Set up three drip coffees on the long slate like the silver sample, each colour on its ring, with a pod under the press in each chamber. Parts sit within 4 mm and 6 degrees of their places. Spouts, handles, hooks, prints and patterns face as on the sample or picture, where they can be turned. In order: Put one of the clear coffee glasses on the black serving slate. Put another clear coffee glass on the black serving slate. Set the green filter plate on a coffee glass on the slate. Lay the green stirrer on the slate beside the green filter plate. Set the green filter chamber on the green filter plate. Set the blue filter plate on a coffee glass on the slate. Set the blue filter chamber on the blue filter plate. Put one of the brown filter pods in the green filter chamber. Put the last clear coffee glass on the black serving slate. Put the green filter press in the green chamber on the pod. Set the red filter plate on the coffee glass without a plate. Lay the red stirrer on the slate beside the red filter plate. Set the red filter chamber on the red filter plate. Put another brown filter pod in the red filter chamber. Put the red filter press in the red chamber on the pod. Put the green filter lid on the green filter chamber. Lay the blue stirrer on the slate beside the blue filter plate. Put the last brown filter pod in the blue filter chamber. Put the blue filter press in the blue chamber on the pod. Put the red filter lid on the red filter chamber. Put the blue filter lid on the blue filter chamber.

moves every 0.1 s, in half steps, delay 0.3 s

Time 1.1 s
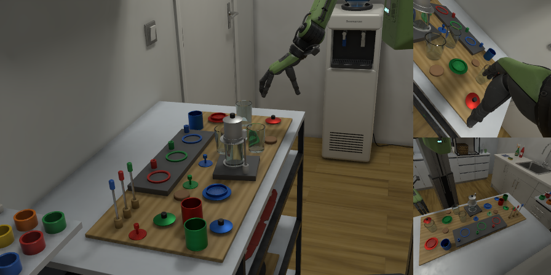C526 R553650640500600500400500501096t515488623i521606624m504606625r487607622e614550680

hold
Rm500498500
Ri498500500m500481499r500489501
Ri496500500m500456485r500458494
Ri495500500m502444462r502436467
Ri496500500m502457456r503447447
Rm502480467r502475456
Rr501495477
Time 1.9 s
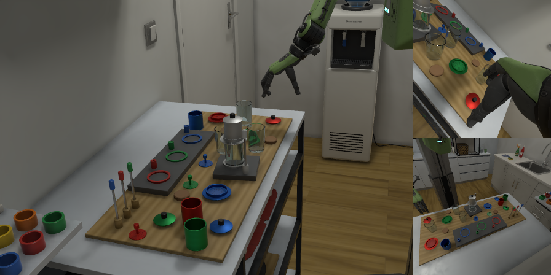C526 R553650640500600500400500501081t515488623i518606624m504563611r488565615e614550680

Rm500498493r500499493
Rm500500495r500500495
R499500501r500501496
R493496507503502503500
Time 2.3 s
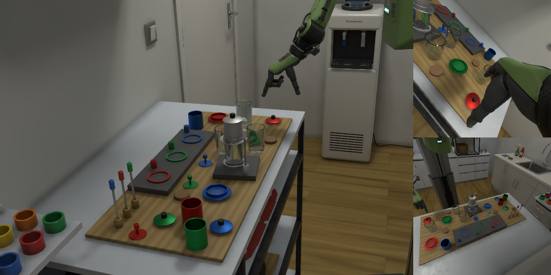C526 R553650640500600500400500501071t515488623i515605624m506543578r490539570e614550680

R486492517504506507500
R478488529507512513500
R471482541510518515500
R464478551513522518500
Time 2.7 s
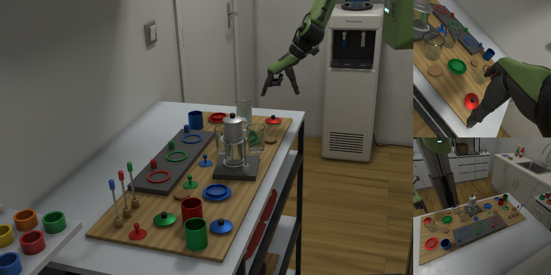C526 R551649643497600502400497503072t515488623i515605624m506544574r490540566e615551680

R461474560514526520500
R461474566514530520500
R464474568514534520500
R470478566513538518500
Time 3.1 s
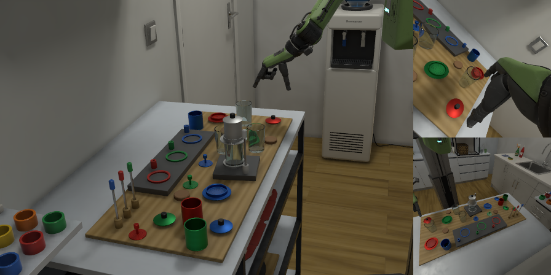C526 R544645652487599511403485517072t515488623i515605624m506544574r490540566e624558680

R474482558510540515500
R477488550506542511500
R479496536502542507500
R479502522497540503500
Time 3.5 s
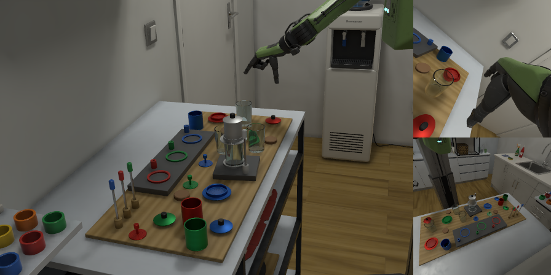C526 R538641666480595523412472539072t515488623i515605624m506544574r490540566e632574676

R479508505492536500500
R479512488486532497500
R475514471483526495500
R472514457482520493500
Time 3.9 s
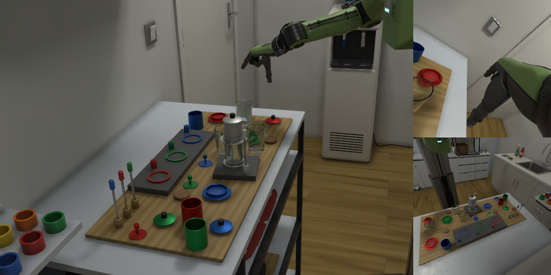C526 R534641671484595527428471562072t515488623i515605624m506544574r490540566e631597665

R469512448480516492500
R469510442480512489500
R471506441481506490500
R472502442483502492500
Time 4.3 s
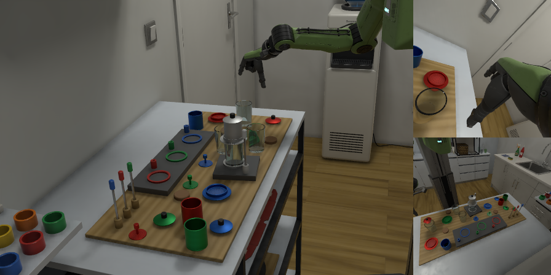C526 R528645661493599514438485577072t515488623i515605624m506544574r490540566e621613651

R477498449486502495500
R482498461487500496500
R490500473
R494500486496500499500
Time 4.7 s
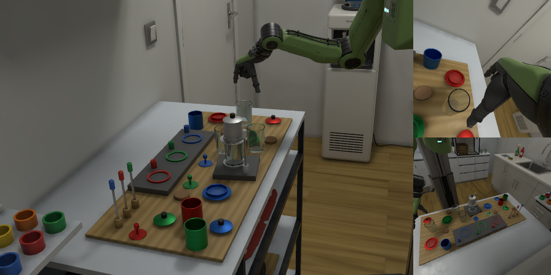C526 R523645651499600504439496579072t515488623i515605624m506544574r490540566e610620640

hold
hold
hold
R500508500500498500500t500501500
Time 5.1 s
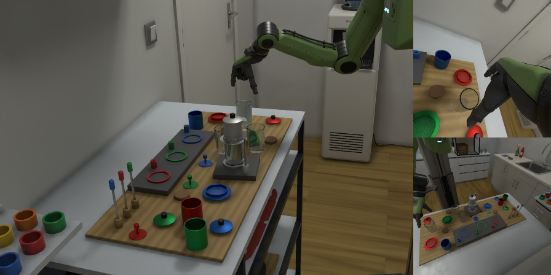C526 R522645647500600500440500580072t515488623i515605624m506544574r490540566e607621637

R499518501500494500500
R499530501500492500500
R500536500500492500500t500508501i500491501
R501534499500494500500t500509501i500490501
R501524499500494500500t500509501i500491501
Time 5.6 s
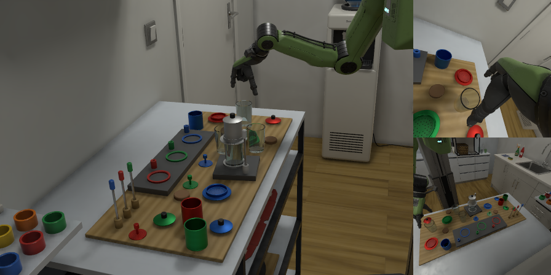C526 R522648647500600500438500578071t515489623i515605624m506544574r490540566e608622637

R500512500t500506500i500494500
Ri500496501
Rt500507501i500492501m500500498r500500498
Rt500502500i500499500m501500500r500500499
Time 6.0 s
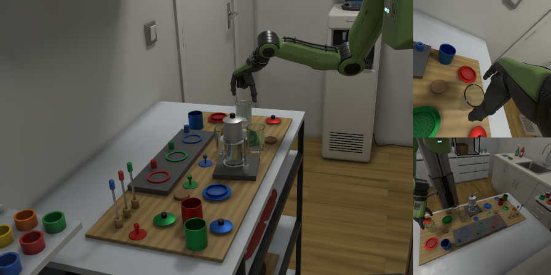C526 R522654647500600500434500575056t515498624i515595625m506544574r490540566e611623636

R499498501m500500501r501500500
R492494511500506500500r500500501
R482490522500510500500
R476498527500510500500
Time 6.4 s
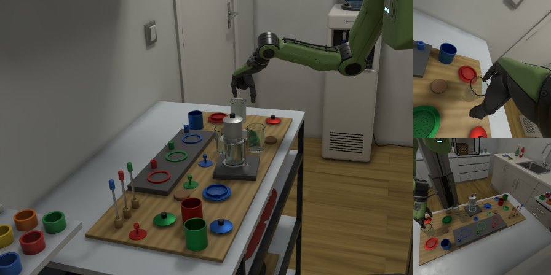C526 R522654647500600500434500575049t515503624i515590625m506544574r490540565e611623636

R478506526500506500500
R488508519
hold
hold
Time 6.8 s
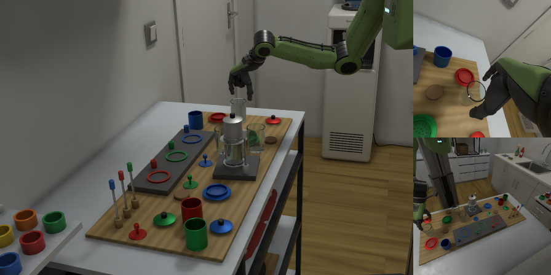C526 R518653652500600500438500579050t515502624i515591625m506544575r490540566e606621636

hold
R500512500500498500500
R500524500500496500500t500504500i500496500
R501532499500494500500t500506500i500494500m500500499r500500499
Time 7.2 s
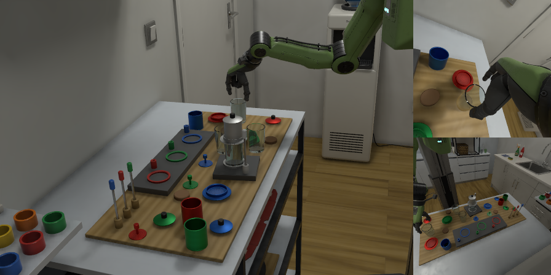C526 R517654653500600500439500579050t515502624i515591625m506544575r490540566e605621637

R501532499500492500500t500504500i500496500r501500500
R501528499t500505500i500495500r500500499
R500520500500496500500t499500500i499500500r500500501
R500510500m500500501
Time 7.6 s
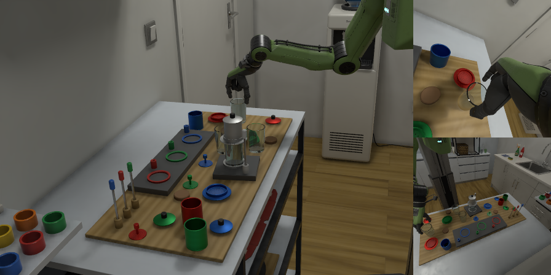C526 R517659653500600500436500577044t516506624i515587625m506544574r490540566e607622636

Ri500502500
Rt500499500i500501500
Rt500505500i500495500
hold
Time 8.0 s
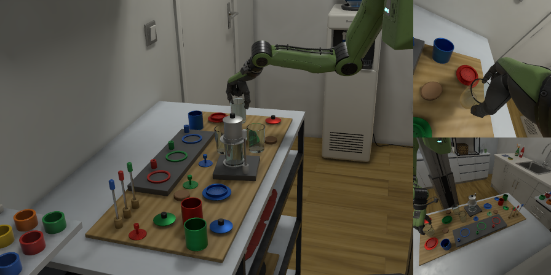C526 R517662653500600500434500575043t515507624i515587625m506544575r490540566e608622635

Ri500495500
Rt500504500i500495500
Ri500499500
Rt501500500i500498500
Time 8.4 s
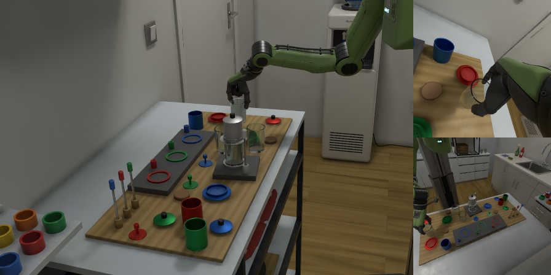C526 R517662653500600500434500575036t515512624i515581625m506544575r490540566e608622635

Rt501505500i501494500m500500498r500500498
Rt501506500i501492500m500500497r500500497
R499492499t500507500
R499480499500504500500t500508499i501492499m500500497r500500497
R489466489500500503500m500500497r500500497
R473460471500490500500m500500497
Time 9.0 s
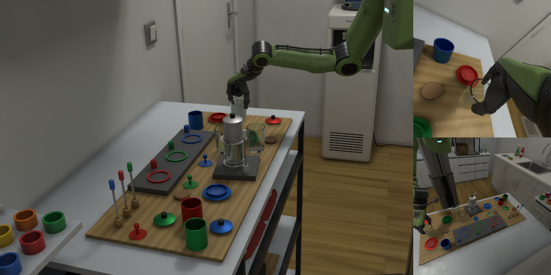C526 R517662653500600500434500575035t515512624i515580626m506544573r490540564e608622635

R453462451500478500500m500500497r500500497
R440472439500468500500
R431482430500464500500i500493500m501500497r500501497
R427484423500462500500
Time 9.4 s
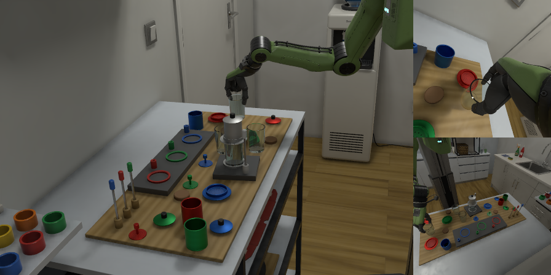C526 R514656650500600500432500573035t515512624i516580625m506544569r490540561e602622633

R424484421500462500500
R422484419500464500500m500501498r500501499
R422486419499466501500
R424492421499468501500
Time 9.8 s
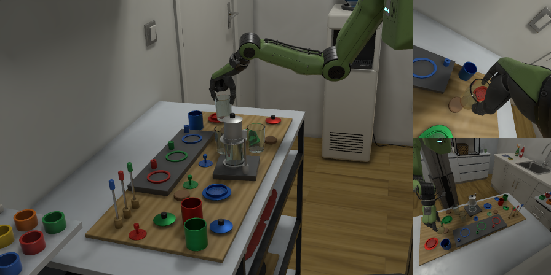C526 R499652636500600500415500553034t515513624i515580626m507544566r490541558e590623622

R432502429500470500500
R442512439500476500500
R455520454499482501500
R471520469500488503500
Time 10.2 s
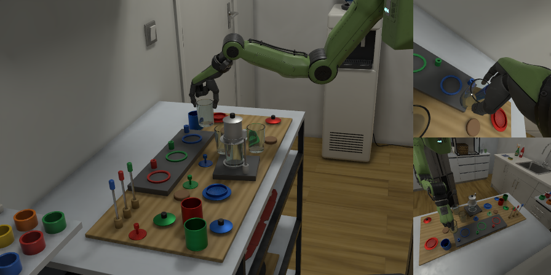C526 R484650620500600500405500532035t515513624i515580626m507545564r490542557e577618610

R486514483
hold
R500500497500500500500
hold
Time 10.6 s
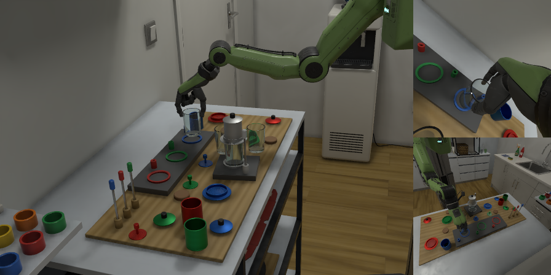C526 R475653611500600500402500520035t515513624i515580626m507545564r490542557e572616605

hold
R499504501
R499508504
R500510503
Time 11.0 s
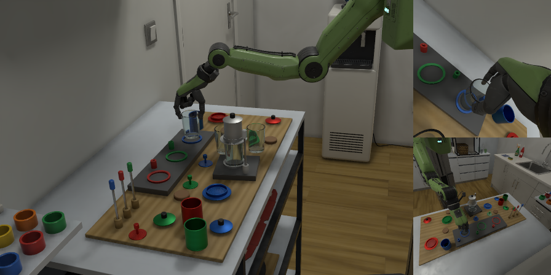C526 R475654611500600500402500520035t515513624i515580626m507545564r490542557e572616605

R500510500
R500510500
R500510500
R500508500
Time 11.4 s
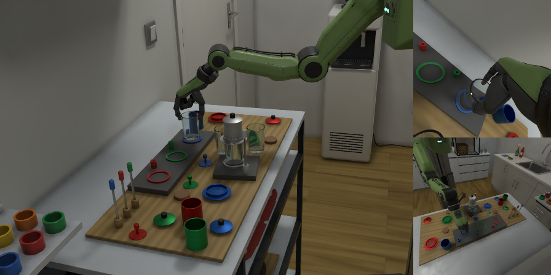C526 R475655611500600500402500520035t515513624i515580626m507545564r490542557e572616605

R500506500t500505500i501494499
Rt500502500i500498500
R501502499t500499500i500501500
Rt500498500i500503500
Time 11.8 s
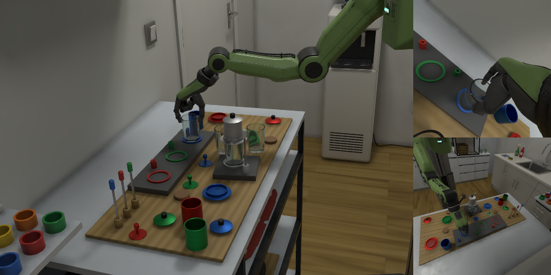C526 R475658611500600500402500520035t515512624i515580626m507545564r490542557e572616605

Rt500497500i500503500
Rt500496500i500504500
Rt500493500i500507500m500499504r500499504
Rm500500506r500499505
Rm500500506r500499506
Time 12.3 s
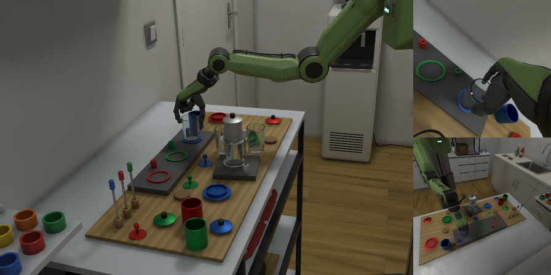C526 R475658611500600500402500520040t515509624i515584626m507545564r490542557e572616605

Rm500500506r500499505
R500496500
R500484500r500500502
R503468497t500499500i500502500r500500501
